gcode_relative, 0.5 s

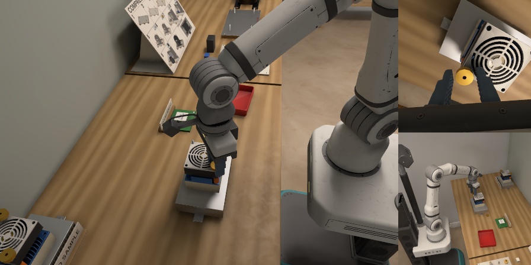R 420 256 143, 0 0 -100, 58 -82 0, 33. Camera 324 642 650, 22 -67 -71, -96 -26 -6

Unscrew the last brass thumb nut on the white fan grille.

G91 G1 X0.2 Y0.2 Z-0.3 A0.0 B0.0 C-59.7 S33.3
